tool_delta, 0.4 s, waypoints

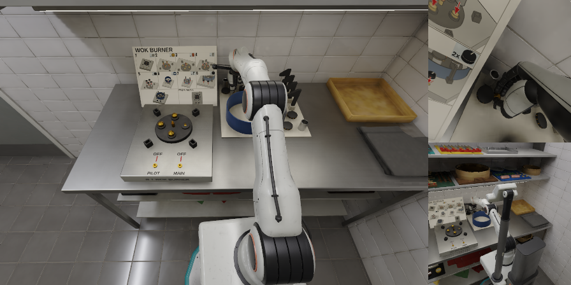R 109 681 915, 0 100 0, 14 0 99, 12, tips 23 53 172, 32 85 175, 8 86 174, -14 57 90, -30 56 81. Base. Camera 711, 0 80 61, 100 0 0

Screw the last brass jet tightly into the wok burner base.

R499498501500500500506t499491503i501501502m500501502r500501493l500502495 B500500500
